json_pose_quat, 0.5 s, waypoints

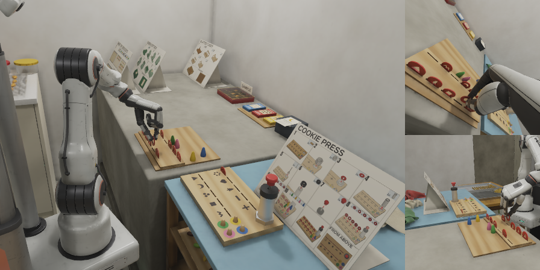R 474 267 902, -3 -35 -94, 93 -35 10, 0, tips 21 56 176, 24 76 179, 9 61 93, -14 58 83, -30 58 75. Base. Camera -196 -792 1520, 60 67 -44, 76 -65 6
{"arm": {"position": [0.474, 0.267, 0.902], "rotation": [0.139, 0.813, 0.554, -0.110], "gripper": 0.000, "thumb": [0.021, 0.056, 0.176], "index": [0.024, 0.076, 0.179], "middle": [0.009, 0.061, 0.093], "ring": [-0.014, 0.058, 0.083], "little": [-0.030, 0.058, 0.075]}, "base": [0.000, 0.000, 0.000]}

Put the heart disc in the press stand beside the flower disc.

{"arm": {"position": [0.475, 0.261, 0.911], "rotation": [0.146, 0.814, 0.551, -0.109], "thumb": [0.022, 0.066, 0.173], "index": [0.025, 0.066, 0.175], "middle": [0.009, 0.064, 0.088], "ring": [-0.015, 0.060, 0.080], "little": [-0.031, 0.060, 0.072]}}
